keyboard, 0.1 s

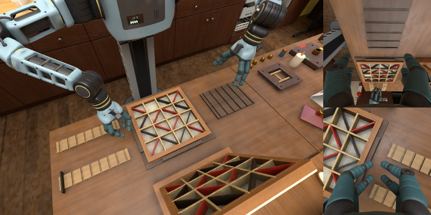R -162 550 264, 30 92 -25, -65 1 -76, 15, tips 19 -16 131, 19 16 131, -19 16 131, -19 -16 131. L 270 450 476, -27 95 -12, 42 0 -91, 112, tips 19 66 131, 19 -66 131, -19 -66 131, -19 66 131. Base. Camera 622, -1 83 56, 100 1 0

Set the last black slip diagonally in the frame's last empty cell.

R> a17 s16 e2 x1
